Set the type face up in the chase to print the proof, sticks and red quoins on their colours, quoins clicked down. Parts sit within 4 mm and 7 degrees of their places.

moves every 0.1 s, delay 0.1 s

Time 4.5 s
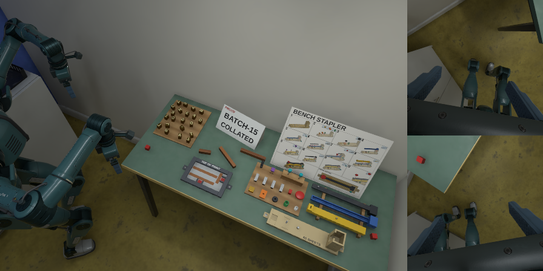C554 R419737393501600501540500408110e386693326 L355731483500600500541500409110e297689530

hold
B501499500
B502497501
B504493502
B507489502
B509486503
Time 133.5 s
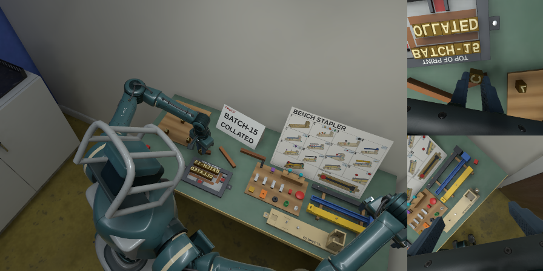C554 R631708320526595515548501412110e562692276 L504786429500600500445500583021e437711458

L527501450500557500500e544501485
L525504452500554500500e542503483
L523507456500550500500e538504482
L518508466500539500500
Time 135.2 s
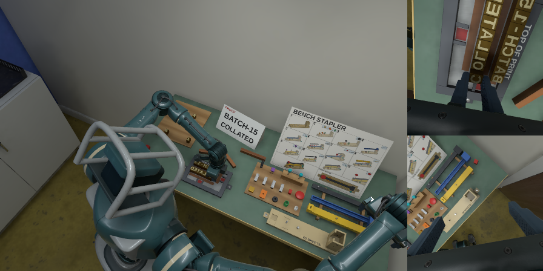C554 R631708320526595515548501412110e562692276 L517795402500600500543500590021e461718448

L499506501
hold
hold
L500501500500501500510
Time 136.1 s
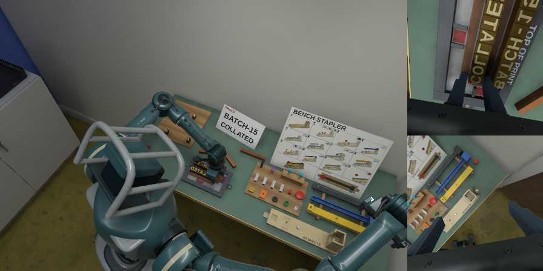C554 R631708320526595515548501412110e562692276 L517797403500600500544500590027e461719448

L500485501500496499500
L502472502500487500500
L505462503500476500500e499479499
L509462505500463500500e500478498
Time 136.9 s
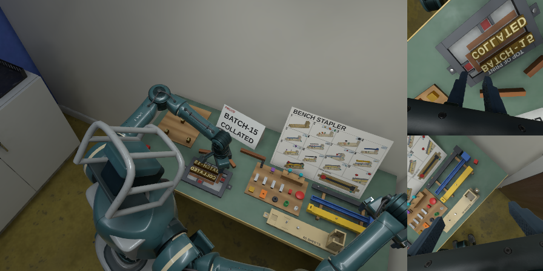C554 R631708320526595515548501412110e562692276 L523778407500600500455500589027e460708448

L512500508500443500500
L512500509500443500500e505498496
L513500509500443500500e506496495
L513500508500443500500e506496495
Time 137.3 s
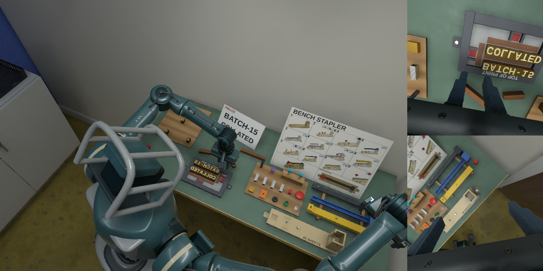C554 R631708320526595515548501412110e562692276 L528778410500600500404500527027e463707446

L512499508500443500500e506497495
L512500509500443500500e505497495
L512500509500443499500e505496495
L512500508500443499500e506498495
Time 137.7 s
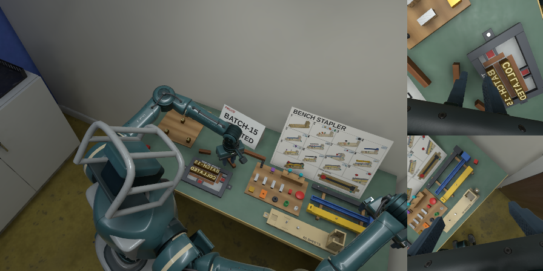C554 R631708320526595515548501412110e562692276 L533778414500600500414500448027e465706443

L512500508499442500500e507498494
L512500508499443500500e507499494
L513499509500442500500e507497493
L513500508500443500500e508497492
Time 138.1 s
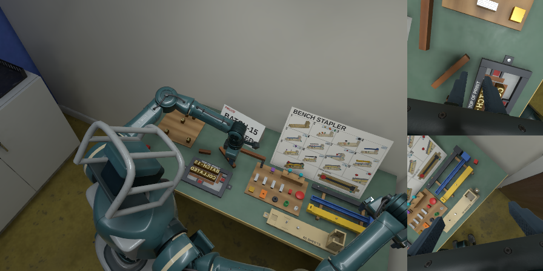C554 R631708320526595515548501412110e562692276 L538778417500600500480500402027e468705441

L512500509500443500500e507499493
L512500508500443500500e506499493
L512500509500442500500e507498492
L513500508500442499500e508497491
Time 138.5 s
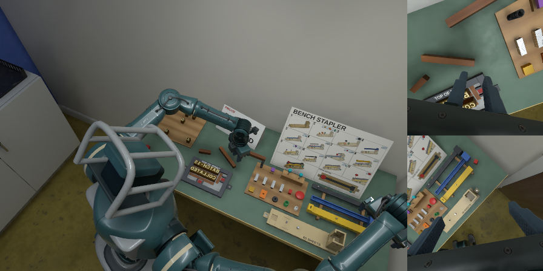C554 R631708320526595515548501412110e562692276 L542778420500600500550500413027e471704438

L512500509500442499500e508499492
L512500508500443500500e509502491
L512500508499443500500e509501490
L513500508499443500500e510502489
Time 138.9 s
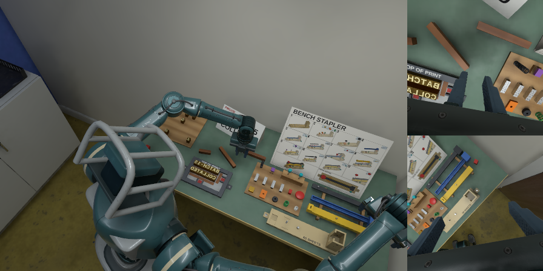C554 R631708320526595515548501412110e562692276 L548778424500600500599500488027e476704434

L512499509500444500500e509501489
L510500507500452500500
L508500505500462500500
L505500504500477500500
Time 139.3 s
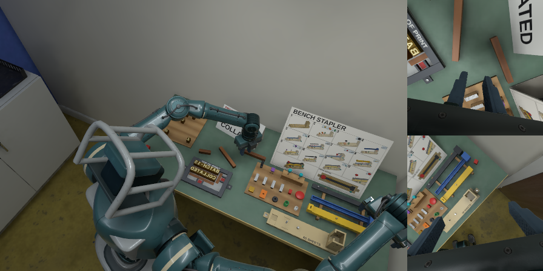C554 R631708320526595515548501412110e562692276 L553778427500600500584500554027e479706430

L502500502500489499500
L501500500
L500500500500499500500
hold
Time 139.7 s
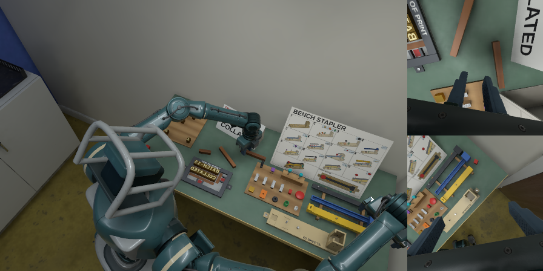C554 R631708320526595515548501412110e562692276 L553778428500600500578500563027e479706429

hold
hold
B501498504
B502493510
B504486517
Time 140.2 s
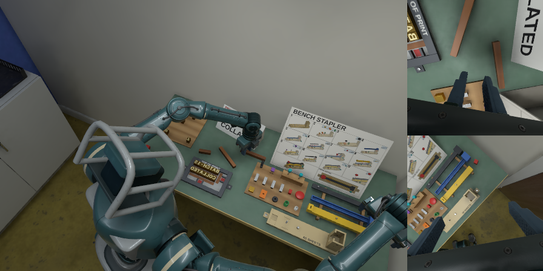C554 R632708321526595515549501413110e564692277 L553778428500600500578500563027e479706429

B505480524
B507476531
B509472536
B510468540
